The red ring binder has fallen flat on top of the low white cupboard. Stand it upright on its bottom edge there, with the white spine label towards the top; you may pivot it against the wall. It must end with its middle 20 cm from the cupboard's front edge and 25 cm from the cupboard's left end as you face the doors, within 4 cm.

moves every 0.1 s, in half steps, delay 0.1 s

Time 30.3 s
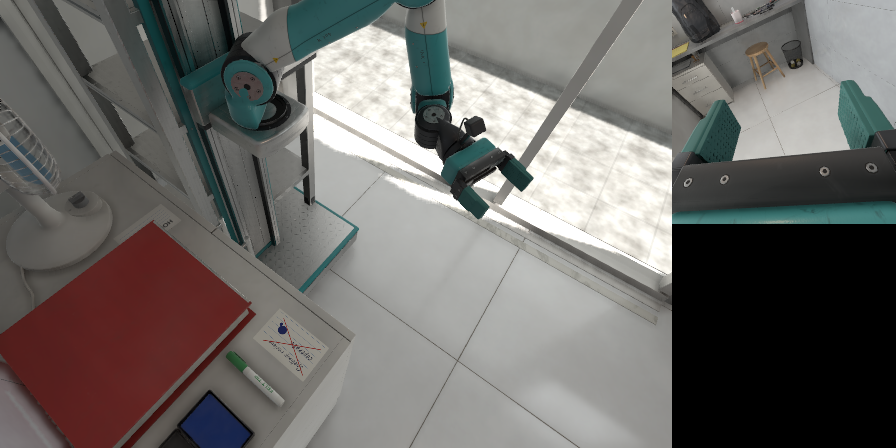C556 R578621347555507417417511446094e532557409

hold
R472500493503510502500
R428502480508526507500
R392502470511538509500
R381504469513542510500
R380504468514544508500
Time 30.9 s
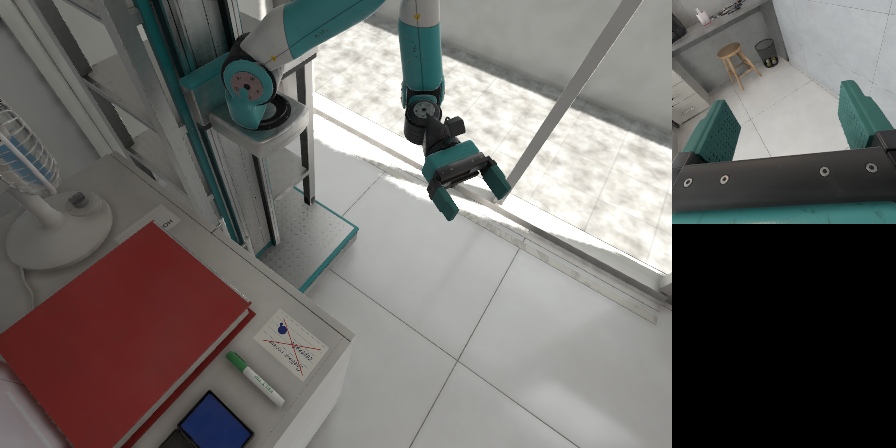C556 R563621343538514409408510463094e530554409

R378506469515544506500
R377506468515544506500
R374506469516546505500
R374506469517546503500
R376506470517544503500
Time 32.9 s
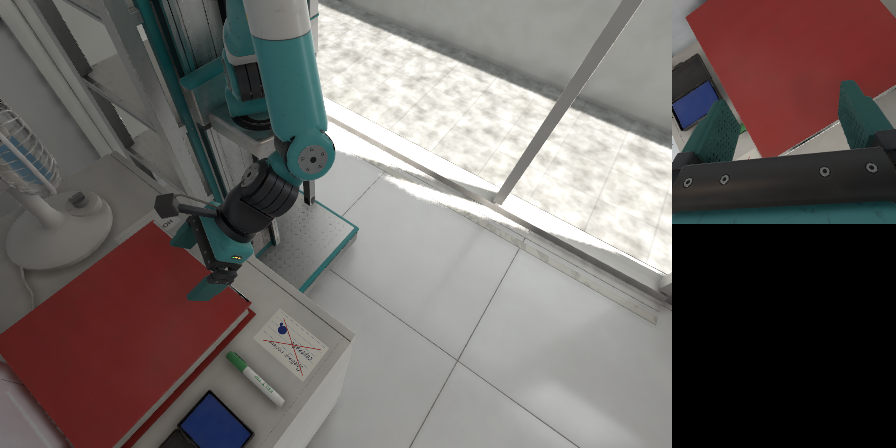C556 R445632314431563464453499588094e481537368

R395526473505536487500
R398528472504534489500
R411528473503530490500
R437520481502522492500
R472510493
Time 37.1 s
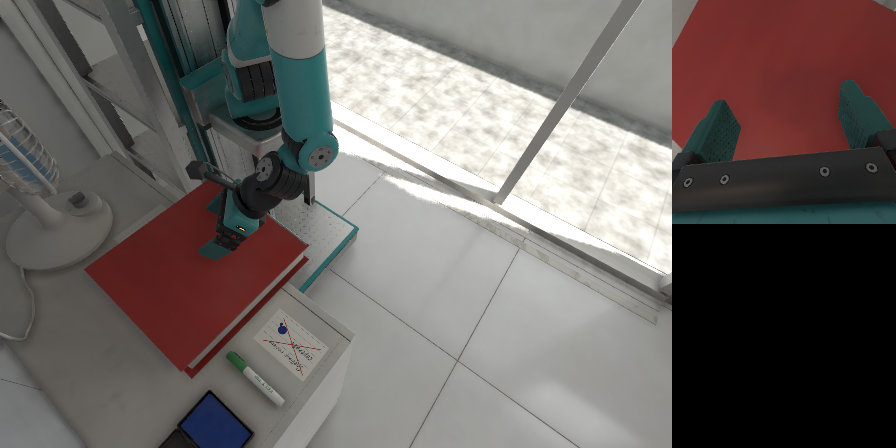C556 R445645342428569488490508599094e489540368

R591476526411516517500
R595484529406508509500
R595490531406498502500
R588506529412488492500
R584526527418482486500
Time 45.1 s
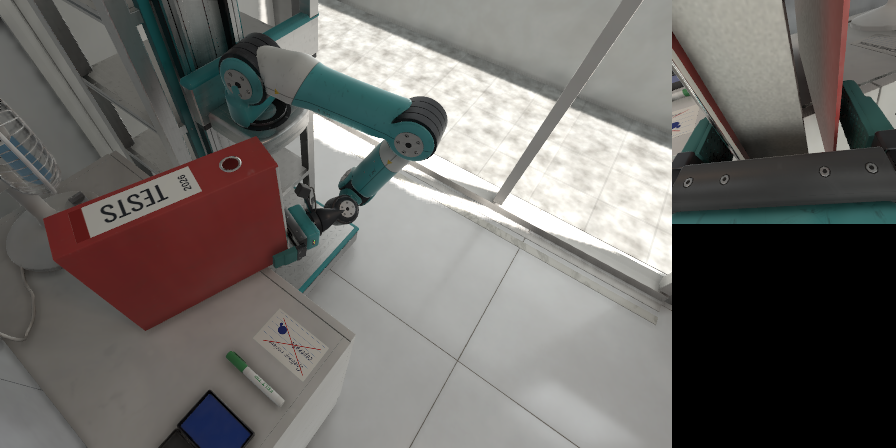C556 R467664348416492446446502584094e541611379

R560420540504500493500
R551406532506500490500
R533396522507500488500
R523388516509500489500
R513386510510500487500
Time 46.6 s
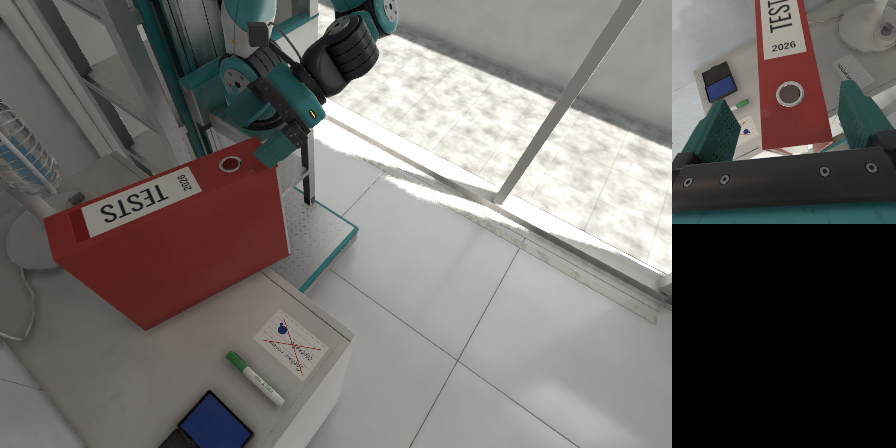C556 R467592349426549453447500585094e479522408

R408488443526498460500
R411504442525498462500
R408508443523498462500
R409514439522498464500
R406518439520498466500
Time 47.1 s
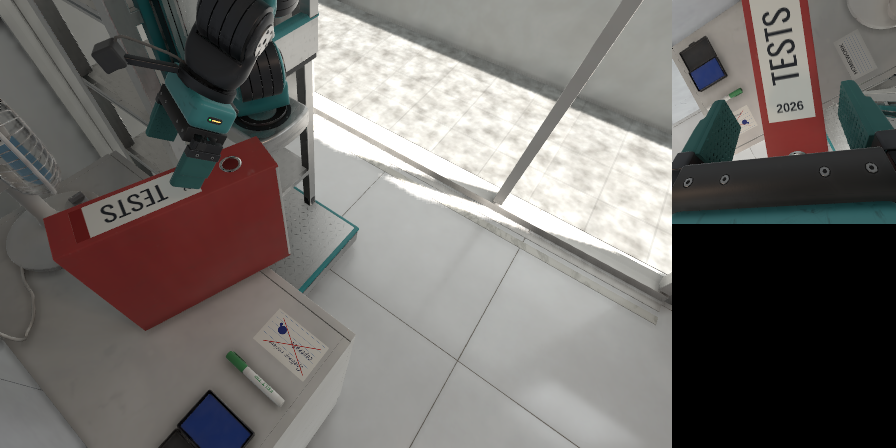C556 R447591336447577466446499584094e461520417

R409526441521498468500
R410532444519500472500
R424532452513500478500
R438528463510500483500
R466516480
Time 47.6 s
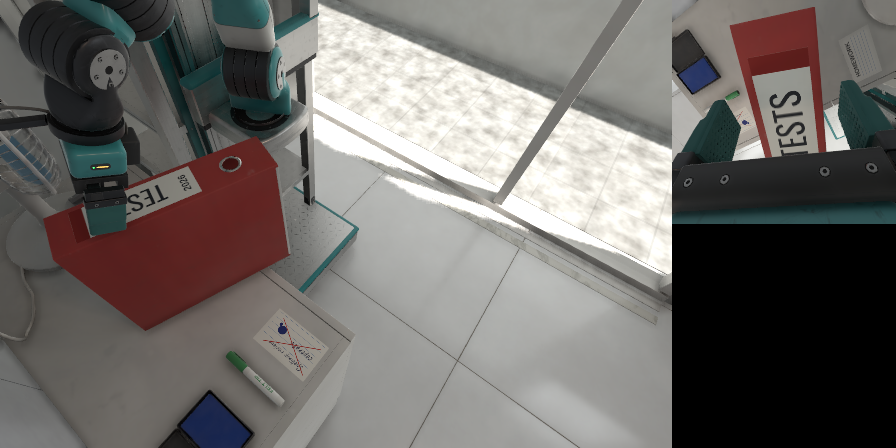C556 R423597321471594481445500583094e459521401

hold
hold
R500502500500500500500
R500504500
R497522498502500497500
R494540494503500495500
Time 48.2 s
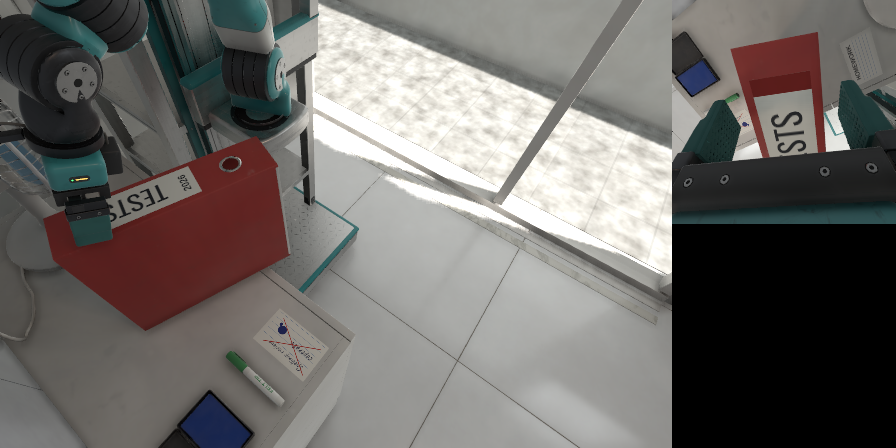C556 R420599319473595482444500583094e456523396

R491550495504502493500
R493548496504502493500
R493546496503500495500
R493542496503500495500
R495532497
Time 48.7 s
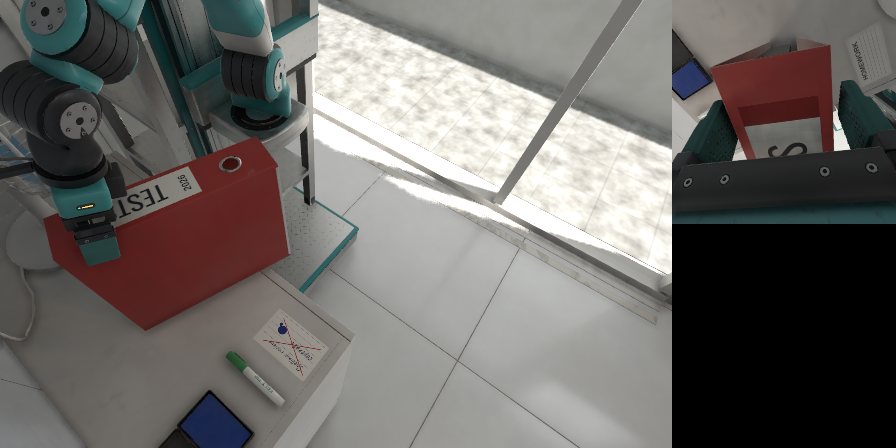C556 R418610318478596486445500584094e453525389

R495526497502502497500
R498514499
hold
hold
R500498500500500500492
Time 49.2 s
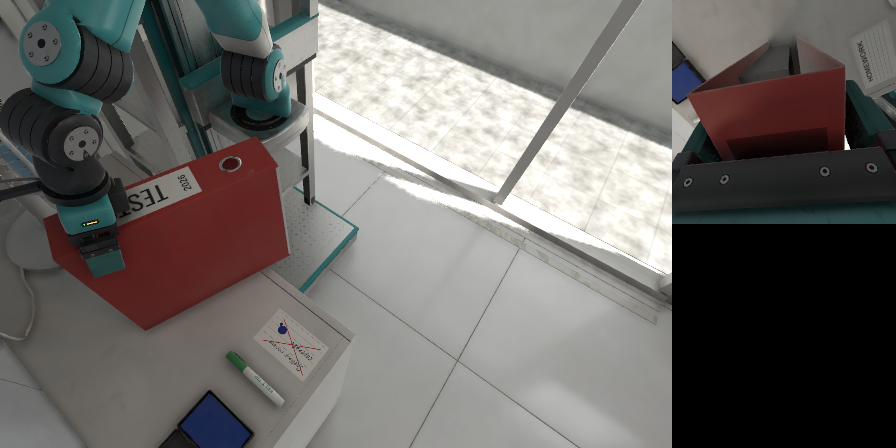C556 R417616317480597487446500584094e451526385

hold
R500500500500500500492
hold
R502500501500500500492
hold
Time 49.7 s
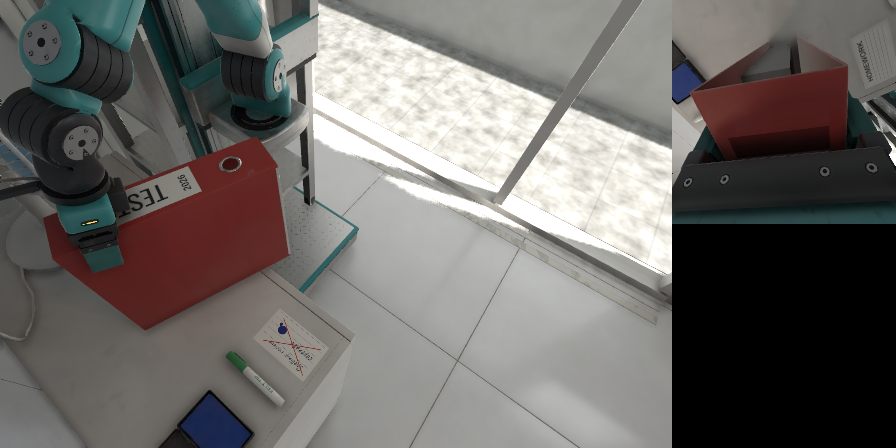C556 R417616317480597487446500584078e451526385

R502500501500500500492
hold
hold
R513476487497500505500
R527450474494498510500
R542424465489498514500
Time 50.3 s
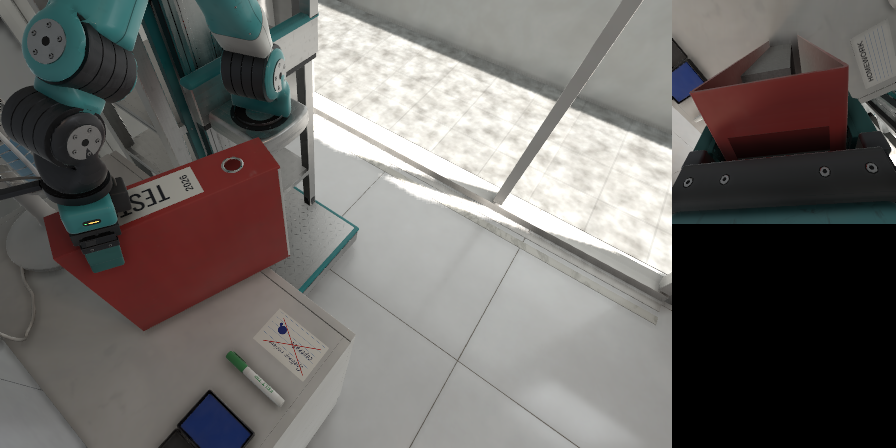C556 R419614316478596486445499584078e452526386

R548410466488498516500
R555408466487496518500
R557414471484492519500
R557428475478490524500
R551440484474490531500
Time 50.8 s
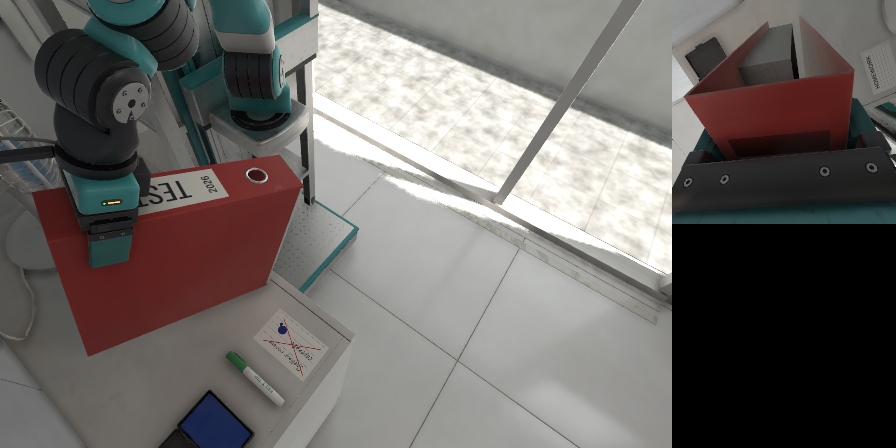C556 R430595308464590476442499581078e460524391

R548454489472490535500
R548460498472490535500
R549472515475492530500
R554484534477496526500
R561492550478498524500
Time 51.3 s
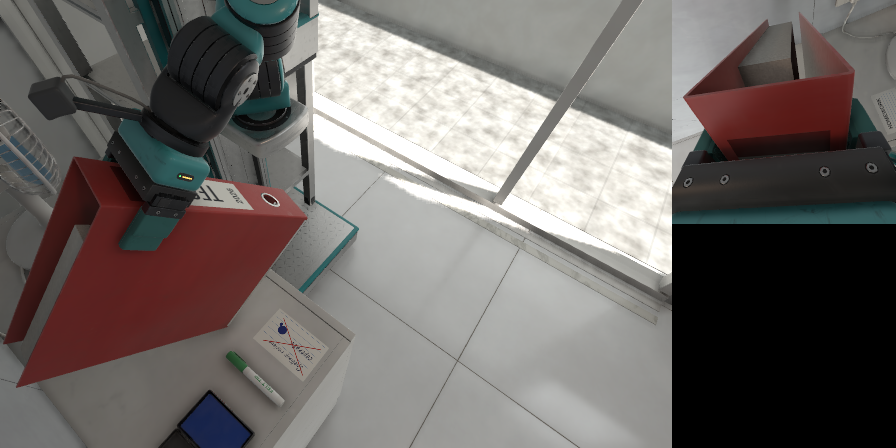C556 R444585307440562449435500576078e467522397

R566498558480500525500
R566506561480500525500
R562510556481500524500
R544516540487500518500
R527524525493500512500
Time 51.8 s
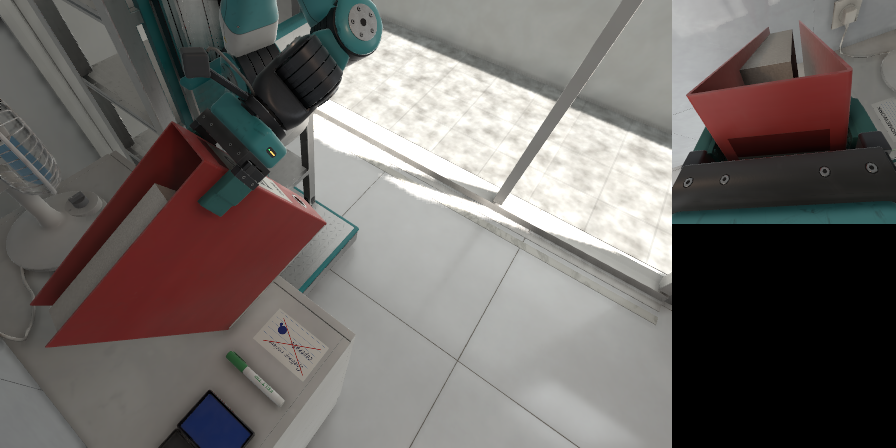C556 R459586320431540440435501576078e476523399

R507540509499500506500
R496558500
R484572488503502502500
R476580481
R463586469504500500500
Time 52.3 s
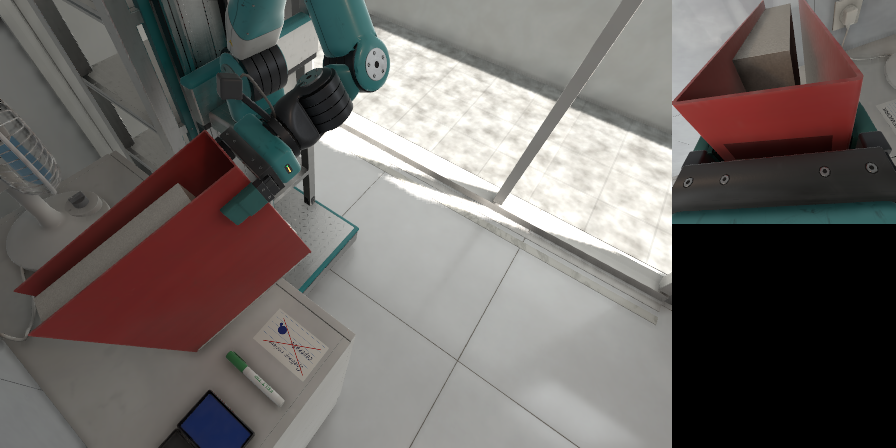C556 R462596322428531437434501575078e485526393

R455580466
R457570470503502499500
R465560472
R474544482
hold
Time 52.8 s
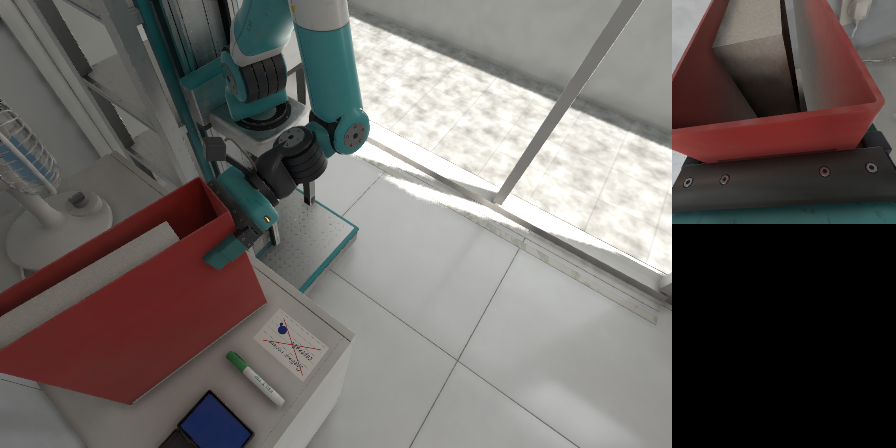C556 R453612314428527436434500575078e492537375

hold
hold
R497510501507502492516
hold
R497504501507502492500
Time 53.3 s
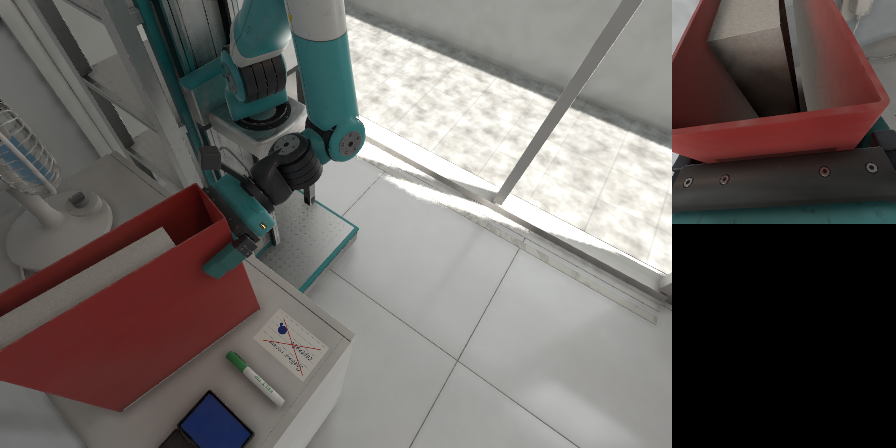C556 R452613314428527437434500575091e492538372

hold
R501496503
R519480516507500492500
R541462533513500487500
R554446546515500483500
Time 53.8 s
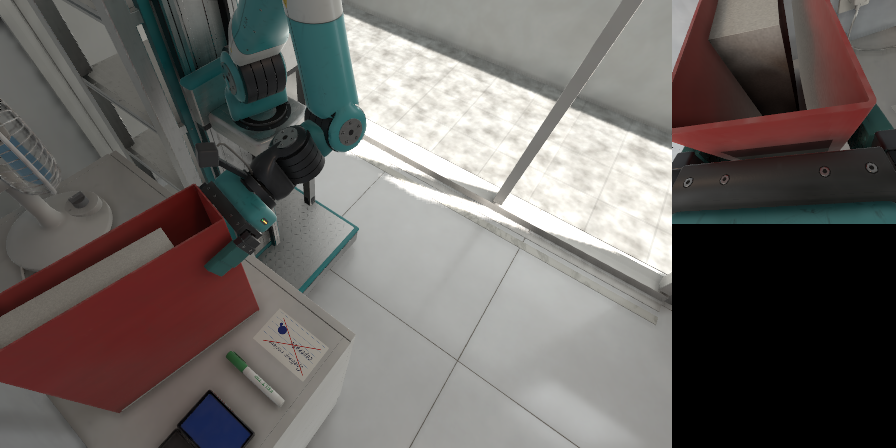C556 R454612316429534439435500576094e489535376

R559442549516500481500
R560438552516500481500
R560440552516502481500
R558442551516502481500
R554446546515500483500
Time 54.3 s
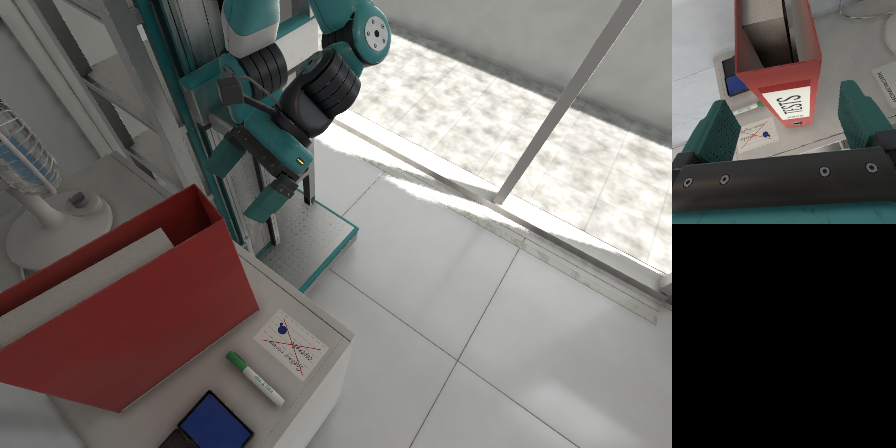C556 R469597329436553445435500576094e479524399

R534466529509500489500
hold
hold
hold
hold
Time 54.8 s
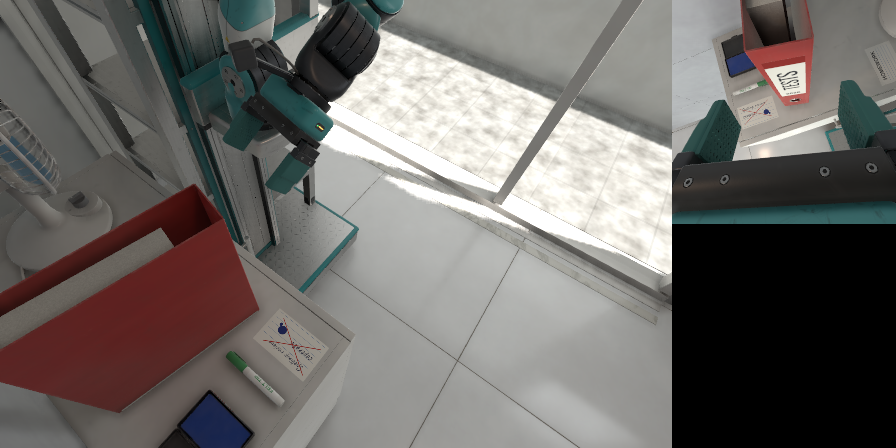C556 R475591334440560448435500576094e474521407

hold
hold
hold
hold
hold
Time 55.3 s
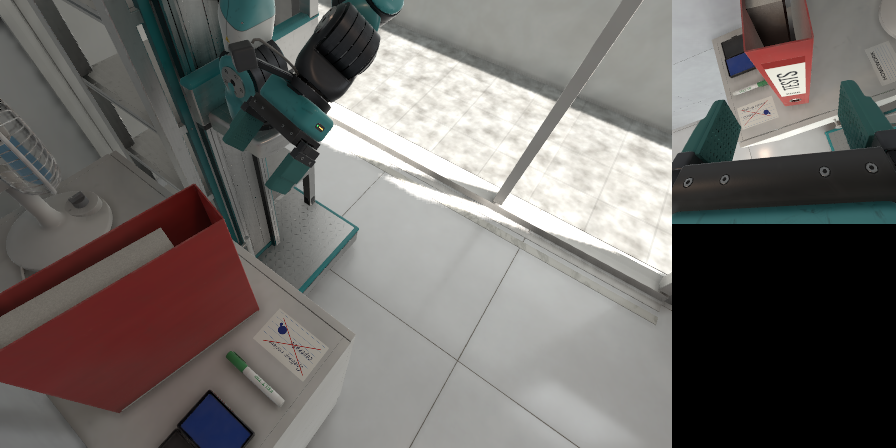C556 R475591334439560448435500576094e474521407

done
